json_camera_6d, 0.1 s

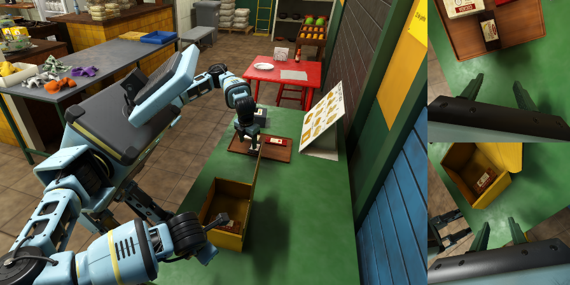R -32 289 722, 12 48 87, 70 58 -42, 40. L 158 2 1190, 15 72 68, 67 42 -60, 65. Base. Camera 810, 1 -82 -57
{"right": {"position": [-0.032, 0.289, 0.722], "rotation": [0.706, -0.657, 0.263, 0.698, 0.582, -0.418], "gripper": 0.040}, "left": {"position": [0.158, 0.002, 1.190], "rotation": [0.722, -0.549, 0.421, 0.675, 0.425, -0.604], "gripper": 0.065}, "base": [0.000, 0.000, 0.000]}

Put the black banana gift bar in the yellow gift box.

{"right": {"position": [-0.032, 0.289, 0.722], "rotation": [0.706, -0.657, 0.264, 0.698, 0.582, -0.418], "gripper": 0.040}, "left": {"position": [0.179, -0.020, 1.225], "rotation": [0.542, -0.643, 0.541, 0.833, 0.325, -0.447], "gripper": 0.065}, "base": [0.000, 0.000, 0.000]}
